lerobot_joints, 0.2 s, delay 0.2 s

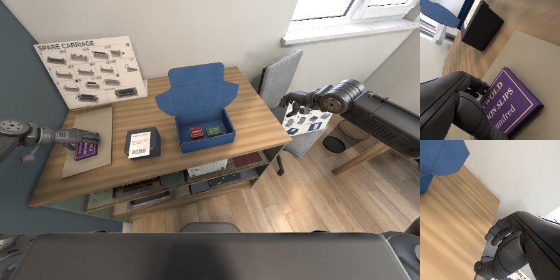R joints 60 72 -61 109 63 -49 25, 556 -309 943, 17 4 -98, 95 26 17, 36, tips 13 15 104, 18 63 105, 3 63 105, -11 63 102, -23 65 91. L joints 24 75 -32 64 120 -66 -104, 462 545 826, 25 11 -96, -38 93 1, 81, tips 12 11 103, 18 -89 104, 3 -89 105, -11 -90 102, -23 -85 87. Torso joints 679. Base. Head 0 54. Camera 125 1 1339, 58 0 -81, 0 -100 0
{"right_j1.pos": 59.7, "right_j2.pos": 72.3, "right_j3.pos": -61.3, "right_j4.pos": 109.0, "right_j5.pos": 62.9, "right_j6.pos": -48.5, "right_j7.pos": 25.3, "right_grip.pos": 44, "right_thumb_x.pos": 12.7, "right_thumb_y.pos": 15.1, "right_thumb_z.pos": 104.5, "right_index_x.pos": 18.1, "right_index_y.pos": 63.3, "right_index_z.pos": 105.4, "right_middle_x.pos": 3.2, "right_middle_y.pos": 63.2, "right_middle_z.pos": 104.9, "right_ring_x.pos": -10.8, "right_ring_y.pos": 63.2, "right_ring_z.pos": 101.9, "right_little_x.pos": -23.0, "right_little_y.pos": 65.3, "right_little_z.pos": 91.4, "left_j1.pos": 24.4, "left_j2.pos": 75.3, "left_j3.pos": -31.9, "left_j4.pos": 63.7, "left_j5.pos": 120.4, "left_j6.pos": -65.9, "left_j7.pos": -104.5, "left_grip.pos": 100, "left_thumb_x.pos": 12.4, "left_thumb_y.pos": 10.5, "left_thumb_z.pos": 103.2, "left_index_x.pos": 17.8, "left_index_y.pos": -88.8, "left_index_z.pos": 104.4, "left_middle_x.pos": 3.2, "left_middle_y.pos": -89.3, "left_middle_z.pos": 105.5, "left_ring_x.pos": -10.7, "left_ring_y.pos": -90.4, "left_ring_z.pos": 102.4, "left_little_x.pos": -22.8, "left_little_y.pos": -85.5, "left_little_z.pos": 87.0, "t1.pos": 679.3, "forward.pos": 0.0, "left.pos": 0.0, "turn_left.pos": 0.0, "pan.pos": -0.1, "tilt.pos": 54.5}

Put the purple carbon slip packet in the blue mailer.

{"right_j1.pos": 59.7, "right_j2.pos": 72.2, "right_j3.pos": -61.3, "right_j4.pos": 109.0, "right_j5.pos": 62.9, "right_j6.pos": -48.5, "right_j7.pos": 25.3, "right_grip.pos": 45, "right_thumb_x.pos": 12.6, "right_thumb_y.pos": 14.8, "right_thumb_z.pos": 104.2, "right_index_x.pos": 18.0, "right_index_y.pos": 63.1, "right_index_z.pos": 105.4, "right_middle_x.pos": 3.4, "right_middle_y.pos": 62.8, "right_middle_z.pos": 105.4, "right_ring_x.pos": -10.9, "right_ring_y.pos": 63.3, "right_ring_z.pos": 101.9, "right_little_x.pos": -23.0, "right_little_y.pos": 65.4, "right_little_z.pos": 91.4, "left_j1.pos": 24.3, "left_j2.pos": 74.6, "left_j3.pos": -31.9, "left_j4.pos": 62.9, "left_j5.pos": 120.1, "left_j6.pos": -65.7, "left_j7.pos": -105.0, "left_grip.pos": 100, "left_thumb_x.pos": 12.4, "left_thumb_y.pos": 5.5, "left_thumb_z.pos": 104.2, "left_index_x.pos": 17.7, "left_index_y.pos": -89.0, "left_index_z.pos": 104.3, "left_middle_x.pos": 3.2, "left_middle_y.pos": -84.3, "left_middle_z.pos": 105.5, "left_ring_x.pos": -10.7, "left_ring_y.pos": -85.4, "left_ring_z.pos": 102.4, "left_little_x.pos": -23.8, "left_little_y.pos": -80.5, "left_little_z.pos": 90.0, "t1.pos": 679.3, "forward.pos": 0.0, "left.pos": -0.1, "turn_left.pos": 0.0, "pan.pos": -0.1, "tilt.pos": 54.4}
